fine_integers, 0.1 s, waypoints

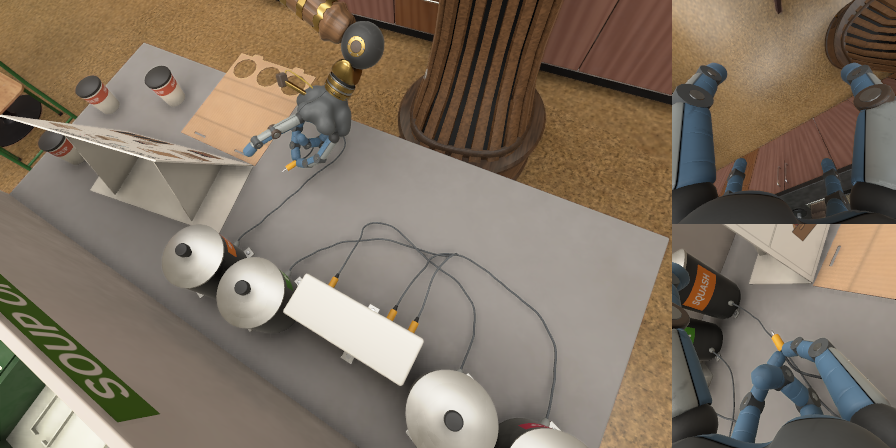R 698 -332 69, 57 -45 -68, -55 41 -73, 95, tips 0 -141 158, 9 0 176, 0 -26 113, -11 0 176. L 337 679 423, 0 0 -100, 0 -100 0, 195, tips 0 110 179, 110 0 179, 0 -110 179, -110 0 179. Base. Camera 1053 27 762, -29 -28 -91, -34 92 -18
69847,-33177,6858,-11577,23326,-10218,9548,0,-14095,15817,894,41,17596,0,-2586,11331,-1062,39,17569,33666,67925,42302,-31415,1,24,19540,0,10978,17881,10985,0,17878,0,-10985,17878,-10983,0,17879,0,0,0

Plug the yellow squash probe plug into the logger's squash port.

71245,-30892,8029,-12164,22980,-10218,9475,0,-14104,15807,-567,71,16670,0,-2574,11333,260,34,16692,33779,68038,42191,-31422,1,13,19540,0,10979,17881,10985,0,17877,0,-10987,17877,-10987,0,17877,-15,22,4
